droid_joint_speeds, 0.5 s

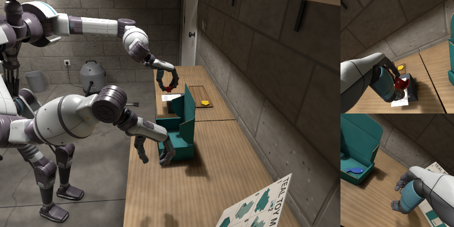R joints 72 32 -18 71 47 -80 -14, 909 -393 1029, 1 -1 -100, 94 34 1, 35, tips 22 30 153, 30 86 154, 5 85 154. L joints 101 41 -88 104 36 -94 100, 805 191 1029, 16 8 -98, -79 -59 -18, 36, tips 23 -22 154, 31 -87 154, 5 -71 155. Torso joints 501. Base. Camera 1114 -966 1568, -22 83 -51, 97 26 1

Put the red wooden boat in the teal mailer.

[0.00, 0.00, 0.00, 0.00, 0.00, 0.00, 0.00, 0.71, 0.000, 0.000, 0.000, 0.000, 0.000, 0.000, 0.000, 0.000, 0.000, -0.01, -0.18, -0.11, 0.23, -0.18, 0.13, -0.12, 0.82, 0.000, 0.000, 0.000, 0.000, 0.000, 0.000, 0.000, 0.000, 0.000, 0.002, 0.000, 0.000, 0.000]
